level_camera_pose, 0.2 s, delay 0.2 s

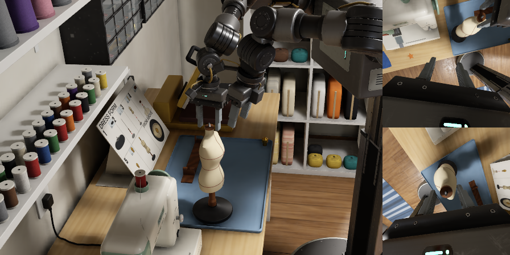R 16 815 1443, -2 100 -6, -89 1 45, 50. L 93 693 1257, -21 97 15, 60 0 80, 50. Base. Camera 1167, -2 50 87, 100 5 0
R504704611498600494411501545050 L523673564479597515560500580050 B500500500

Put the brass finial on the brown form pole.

R505696612497600494411501545050
